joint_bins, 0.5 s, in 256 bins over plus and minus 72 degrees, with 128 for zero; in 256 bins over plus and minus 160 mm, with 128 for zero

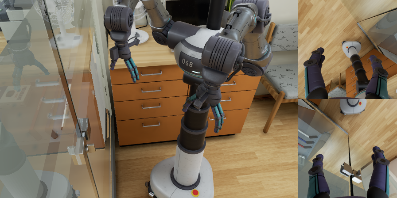R joints 154 5 24 81 -15 -77 -67, 352 -112 1186, 0 0 -100, 0 100 0, 83, tips 0 -50 96, 8 49 97, -8 49 97. L joints 150 -6 -11 68 15 -80 79, 395 177 1199, 6 -6 -100, -4 -100 6, 81, tips 0 47 96, 8 -46 97, -8 -46 97. Torso joints 396. Camera 796 328 1608, -60 -46 -65, -61 79 0

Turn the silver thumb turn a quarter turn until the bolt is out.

128 128 128 128 128 128 128 255 128 128 128 128 128 128 128 128 128 127 147 160 164 149 202 86 147 128 119 128 128 141 128 128 141 128 128
